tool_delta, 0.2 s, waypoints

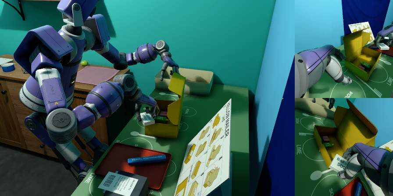R -15 581 909, -3 100 0, 92 3 38, 46, tips 15 16 124, 24 77 125, 6 78 125, -10 42 57. L 108 540 1242, -22 85 -48, -73 18 66, 70, tips 15 -4 124, 24 -89 126, 7 -90 125, -10 -40 66. Base. Camera 1461, -1 47 88, 100 2 0

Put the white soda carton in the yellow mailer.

R512524498501500518485t501514498i500492499m500493498r500499501 L500500500500500500501t500500500i500500500r500500500 B500500500
